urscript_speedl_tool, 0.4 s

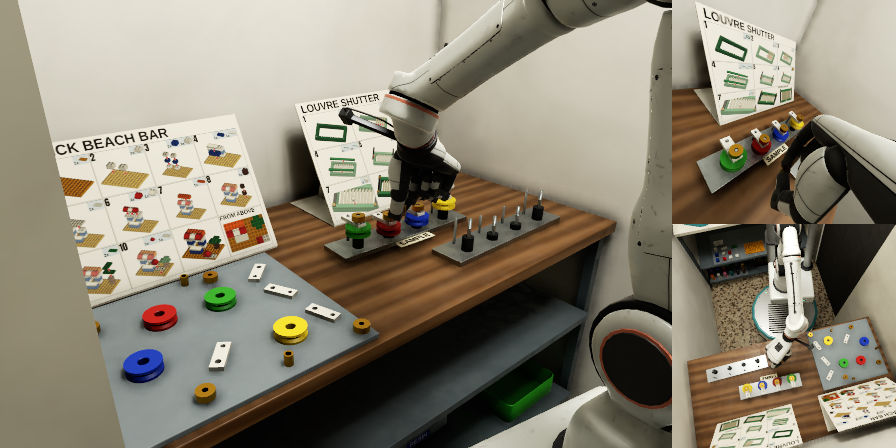R 125 401 927, -13 99 10, 48 -2 88, 1, tips 25 51 154, 26 81 156, 10 64 89, -14 61 79, -31 60 72. Base. Camera 1330, 0 41 91, 100 1 0

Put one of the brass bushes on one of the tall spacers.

speedl(in_tool([-0.169, 0.159, -0.020, -0.04, -0.02, 0.11]), a=5)
rq_move(254)
set_thumb([0.000, 0.000, 0.000])
set_index([0.000, 0.000, 0.000])
set_middle([0.000, 0.000, 0.000])
set_ring([0.000, 0.000, 0.000])
set_little([0.000, 0.000, 0.000])
set_base([0.000, 0.000, 0.000])
